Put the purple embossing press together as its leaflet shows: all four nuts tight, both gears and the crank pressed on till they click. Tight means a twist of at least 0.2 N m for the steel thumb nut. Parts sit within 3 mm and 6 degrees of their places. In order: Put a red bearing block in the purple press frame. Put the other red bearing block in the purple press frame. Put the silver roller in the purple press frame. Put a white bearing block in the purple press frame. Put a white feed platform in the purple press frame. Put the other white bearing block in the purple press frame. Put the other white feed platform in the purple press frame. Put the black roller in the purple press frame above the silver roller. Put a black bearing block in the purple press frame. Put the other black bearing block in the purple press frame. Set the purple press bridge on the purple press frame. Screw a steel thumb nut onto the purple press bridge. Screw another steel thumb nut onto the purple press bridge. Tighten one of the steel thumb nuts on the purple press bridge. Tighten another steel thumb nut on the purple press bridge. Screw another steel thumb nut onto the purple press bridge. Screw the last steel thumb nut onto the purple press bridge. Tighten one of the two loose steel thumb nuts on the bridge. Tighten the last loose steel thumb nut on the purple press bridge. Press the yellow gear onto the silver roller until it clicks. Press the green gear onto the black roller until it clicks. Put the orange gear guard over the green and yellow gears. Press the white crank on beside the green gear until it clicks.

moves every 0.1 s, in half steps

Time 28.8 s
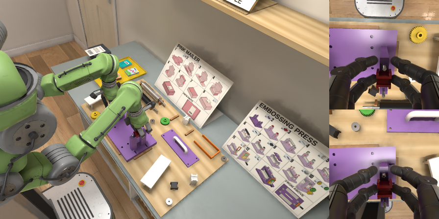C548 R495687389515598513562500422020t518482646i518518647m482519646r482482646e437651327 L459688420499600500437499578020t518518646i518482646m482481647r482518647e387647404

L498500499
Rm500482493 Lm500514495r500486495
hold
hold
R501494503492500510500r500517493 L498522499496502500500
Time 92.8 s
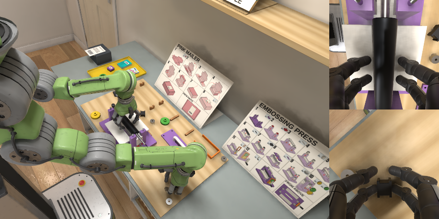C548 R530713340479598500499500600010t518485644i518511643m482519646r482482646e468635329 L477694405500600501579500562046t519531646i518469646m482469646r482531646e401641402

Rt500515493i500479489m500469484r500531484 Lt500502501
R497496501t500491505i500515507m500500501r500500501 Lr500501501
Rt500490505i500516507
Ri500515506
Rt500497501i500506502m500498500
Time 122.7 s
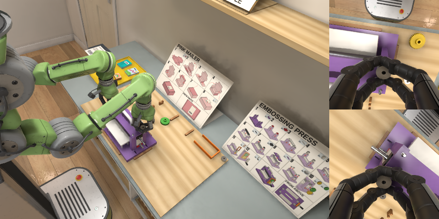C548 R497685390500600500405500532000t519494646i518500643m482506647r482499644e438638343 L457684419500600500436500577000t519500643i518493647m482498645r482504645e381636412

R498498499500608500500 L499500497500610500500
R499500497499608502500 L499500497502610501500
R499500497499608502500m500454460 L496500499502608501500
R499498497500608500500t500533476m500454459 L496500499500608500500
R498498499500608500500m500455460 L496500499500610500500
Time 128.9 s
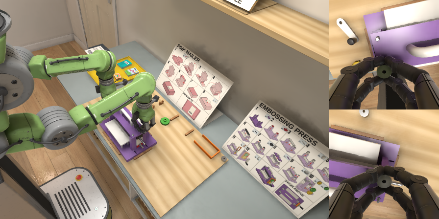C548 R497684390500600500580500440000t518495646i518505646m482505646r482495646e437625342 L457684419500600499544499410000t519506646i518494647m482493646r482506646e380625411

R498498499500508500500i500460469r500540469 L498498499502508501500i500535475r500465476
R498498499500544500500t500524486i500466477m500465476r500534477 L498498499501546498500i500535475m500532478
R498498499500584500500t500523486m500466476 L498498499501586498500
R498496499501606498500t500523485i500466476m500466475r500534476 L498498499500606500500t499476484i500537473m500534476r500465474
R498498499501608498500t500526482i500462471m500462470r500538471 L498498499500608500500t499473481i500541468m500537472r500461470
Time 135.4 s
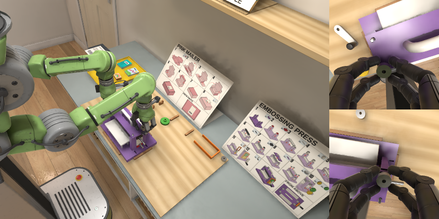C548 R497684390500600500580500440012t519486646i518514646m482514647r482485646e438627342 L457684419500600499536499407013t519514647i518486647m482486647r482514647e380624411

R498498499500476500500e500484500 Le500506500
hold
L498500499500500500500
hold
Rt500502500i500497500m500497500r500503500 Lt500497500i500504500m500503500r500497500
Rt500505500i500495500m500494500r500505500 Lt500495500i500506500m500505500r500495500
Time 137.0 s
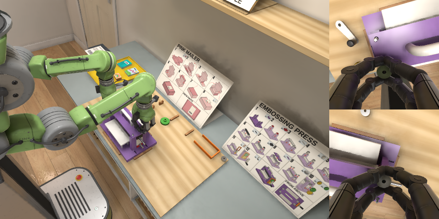C548 R497684390500600500581500441000t519498645i518504645m482502645r482497645e438625342 L457684419500600500538500407000t519504646i518495647m482495646r482505646e380625411

R498498499500586500500t500530478i500457463m500458462r500542464 L498496499500584500500
R498498499500604500500t500529479 L498498499500606500500t499475484i500538473m500534476r500467476
R498498499500608500500 L498498499500610500500t499472481i500542468m500538470r500462471
R498498499501608498500i500456462 L498498499500608500500t500469478i500545463m500541465r500460466
R498498499498610499500m500456462 L498498499500610500500t500468476i500546460m500543462r500458463
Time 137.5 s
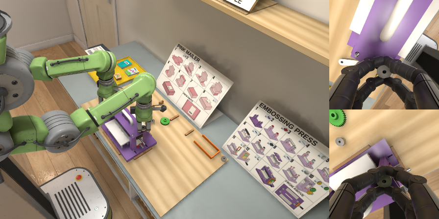C548 R497684390500600501504501400000t519499644i518505646m482503645r482497645e438630342 L457684419500600500451500413000t519504646i518495646m482496646r482503645e380628411

R498498499498610499500e505506504 L496498499500610500500e504520501
R498498499500610500500i500455461 L498498499500610500500t499470477i500545461
R499498497500608500500 L498498499500608500500m500542463r500459465
R499498497500608500500 L498498499500610500500
R498498499500608500500m500456461 L498498499500610500500i500546460
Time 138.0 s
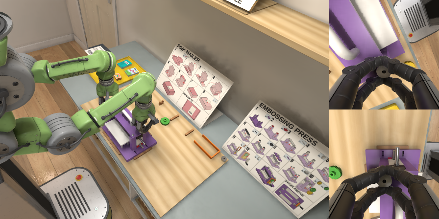C548 R497684390500600500418500443000t520498644i518506647m482503646r482498644e438633342 L457684419500600500400500496000t520499643i518495647m482496646r482503645e381632411

R498498499500610500500i500454460r500541465 L498498499500608500500t498474481r500458464
R498498499500610500500 L498500499500608500500i500546459
R496500499500608500500 L498500499500608500500
R496500499500608500500 L496500499500610500500m500544462
R496500499500610500500m500455460 L498500499500610500500
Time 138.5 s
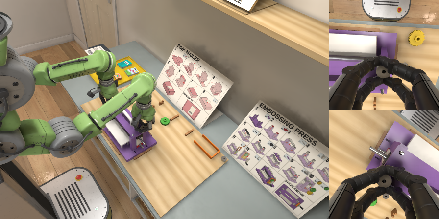C548 R497684390500600500408500540000t520498644i518506647m482505647r482498644e439638343 L457684419500600500443500582000t520498642i518494648m482495646r482503645e381636412

R498498499500610500500 L499500497500610500500i500548458
R498498499499608502500 L497498497500608500500
R498498499499608502500m500454459 L496498499500610500500i500548457
R498498499500608500500 L496500499500610500500
R496498499501608498500 L496500499500608500500
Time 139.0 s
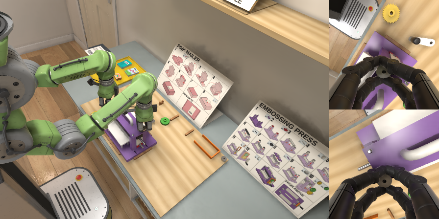C548 R497684390500600500485500599000t520498644i518506647m482506647r482498644e440642343 L457684419500600500540500592000t520498642i518492648m482495646r482504645e382639412

R496498499500608500500 L496500499500608500500
R497498501500608500500r500539466 L496498499500608500500
R497498501500608500500m500455460 L496498499500608500500
R498498499500610500500 L496500499501610498500
R498498499500610500500e502500501 L496500500501610498500e506522500
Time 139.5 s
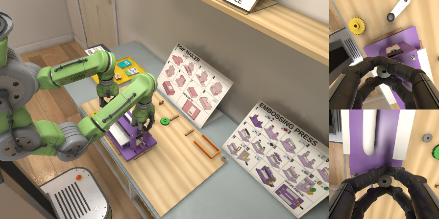C548 R497684390500600500576500565000t520498644i518506647m482505647r482499644e440646344 L457684419500600500599500515000t520498642i518492648m482495646r482504645e383643412

R498498499500608500500m500454459 L497498501500608500500
R498498499500602500500 L498498499500602500500i500549456
R500500500500564500500 L500500500500564500500
Rm500453458r500539467 L500500500500524500500
R498498499500504500500
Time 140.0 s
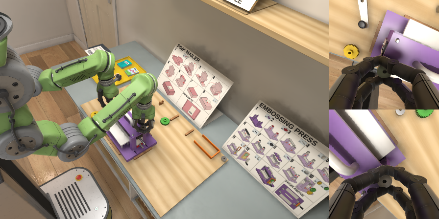C548 R497684390500600500600500502000t520498644i518506647m482506648r482499643e441647344 L457684419500600500585500448000t520498642i518492649m482495646r482503645e384646412

Lt499477484i500547460m500542465r500460467
Lt499482489i500541470m500536474r500466476
Rt499528479m500453459 Lt499484490i500539472m500534476r500468478
R500498500500496500500t499520486i500464473m500462471r500529479 L498498499500496500500t499491495i500530481m500526484r500477486
R500498500500486500500t499502497i500487491m500486490r500507495 L498498499500486500500t499505501i500511492m500507495r500495496
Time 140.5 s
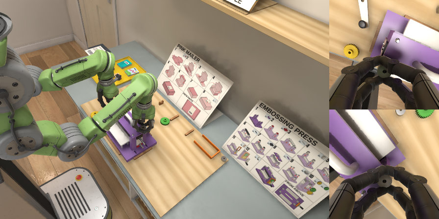C548 R497684390499600500600501504000t519498644i518506647m482507648r482499644e441647344 L457684419500600500587500450000t520499642i518492649m482494647r482504645e384646412

R498498499501452498500t499489502i500506499m500505498r500489503 L498500499500452500500t499514504i500496498m500493500r500509501
R498498499501416498500t499489503i500508500m500507499r500488503 L498500499500414500500t499514504i500494498m500492500r500510501
R498498499500396500500r500490503 L500498500500394500500
R498500499500392500500 L498500499500392500500r500505501
R496500499500394500500t500499500 L498500499500392500500
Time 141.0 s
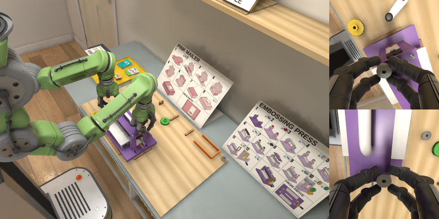C548 R497684390500600500565500576012t518486647i518514647m482514647r482486647e440645344 L457685419500600500595500530012t519514647i518486646m482486647r482514646e383643412

R498498499500394500500 L496498499502392501500
R498498499500392500500 L496498499502390501500e498490499
R498498499500392500500 L498500499501392498500
R498500499501394498500 L500500500500392500500
R498500499501394498500 L498500499500390500500
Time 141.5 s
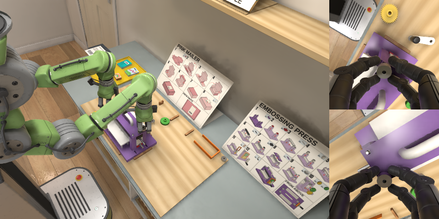C548 R497685390500600500472500596012t518486647i518514647m482514647r482486647e439641343 L457684419500600500525500597012t519514647i518486646m482486647r482514646e382639412

R498498499500394500500 L498498499500392500500
R496498499500392500500 L496498499500392500500
R498498499500394500500 L498498499500392500500
R498498499500394500500 L498498499501392498500e498494499
R497498501501392498500 L498500499500392500500
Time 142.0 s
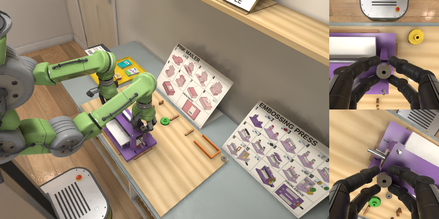C548 R497684390500600500404500529012t518486647i518514647m482514647r482486647e439637343 L457684419500600500432500573012t519514647i518486646m482486647r482514646e381635411

R498500499501394498500 L500498500500392500500
R498498499500394500500 L497500501500390500500
R498498499500394500500 L498498499501390498500
R498498499500394500500 L496498499501392498500
R496500499500392500500 L496498499500392500500
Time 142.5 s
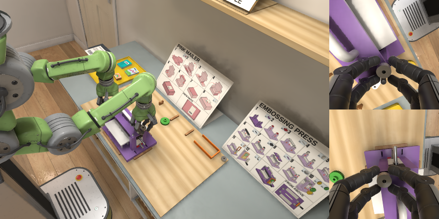C548 R497684390500600500417500444012t518486647i518514647m482514647r482486647e438633342 L457684419500600500400500491012t519514647i518486646m482486647r482514646e381631411

R498500499501392498500 L498500499500392500500
R498498499501392498500 L498500499500392500500
R498498499500394500500e498494499 L498498499500392500500e498490499
R498498499500394500500 L498498499500392500500
R498498499500394500500 L498500499501390498500
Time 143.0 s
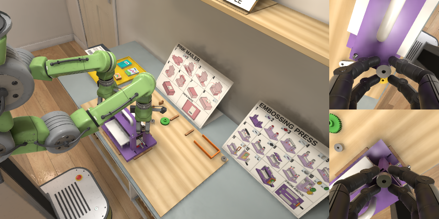C548 R497684390500600500512500401012t518486647i518514647m482514647r482486647e438630342 L457684419500600499464499407012t519514647i518486646m482486647r482514646e381627411

R498498499500394500500 L498498499501392498500
R498498499502394501500 L498498499500392500500e500490500
R498498499502400501500e500490500 L498498499500400500500e502502501
R498500499500436500500 L498500499500436500500
Re499492497
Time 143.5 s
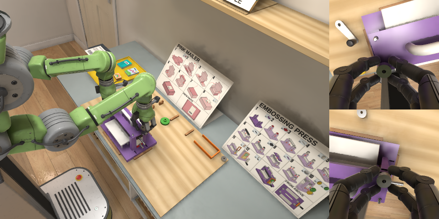C548 R497684390500600500578500438012t518486647i518514647m482514647r482486647e438627342 L457684419500600499540499409012t519514647i518486646m482486647r482514646e380625411

hold
hold
Rt500503500i500497500m500497500r500503500 L498498499t500497500i500502500m500503500r500497500
Rt500505500i500495500m500495500r500505500 Lt500495500i500505500m500505500r500495500
Rt500505500i500495500m500495500r500505500 Lt500495500m500505500
Rt500505500i500495500m500494500r500505500 Lt500495500i500505500m500505500r500495500
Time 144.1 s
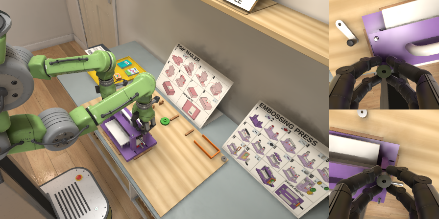C548 R497684390500600500578500437004t518490647i518510647m482510647r482490647e438626342 L457684419500600499540499408004t519509647i518489647m482490647r482511647e380625411

Rt500505500i500495500m500494500r500505500 Lt499495500i500505500m500505500r500495500
Rt500501499i500498499m500498499r500502499 Li500505500m500505500r500495500
Rt500513493i500481489m500481489r500520489 Lt500495497i500508496m500508496r500492496
Rt500525484i500465475m500464474r500535475 Lt500484491i500523487m500523487r500477487
Rt500532476i500457463m500456462r500544463 Lt500475485i500534477m500534477r500466477
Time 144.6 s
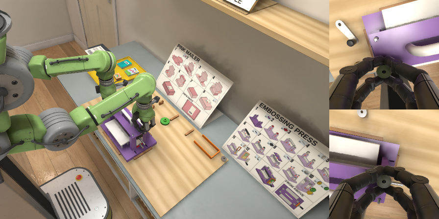C548 R497685390500600500578500437000t519495645i518505645m482505645r482495645e438627342 L457684419500600499540500408000t519505646i518494646m482495646r482506646e380625411

Rt500526482i500463472m500462471r500537472 Lt500475485i500535476m500535476r500465476
R498496499501506498500t500522486i500468478m500468477r500532478 L498498499500506500500i500534477r500466477
R498496499501542498500i500467477m500467477r500533477 L498498499500544500500
R498496499500580500500t499523486i500466477m500466476 L498498499501584498500
R498498499500600500500t499525484i500464474m500464473r500536474 L498498499501604498500t499477485i500534476m500534475r500467476
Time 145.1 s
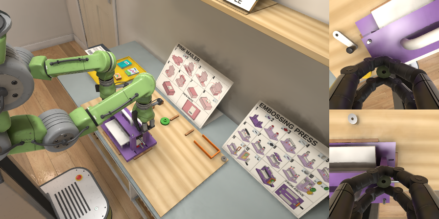C548 R497684390500600500556500417000t519497644i518504644m482505645r482495645e438628342 L457685419500600500510500401000t519502645i518495645m482497645r482503645e380626411

R497498501500604500500t499526482i500462470m500460468r500539469 L498498499500610500500t499474482i500538471m500538471r500463471
R497498501500604500500t499529479i500459466m500458464r500542465e503506503 L498498499500610500500t499471479i500541466m500541465r500460466e504520500
R498498499500604500500m500460466 L498498499500608500500t499470477i500543463m500542463r500458464
R498498499500604500500 L498498499500610500500
R498498499500604500500 L498498499500610500500
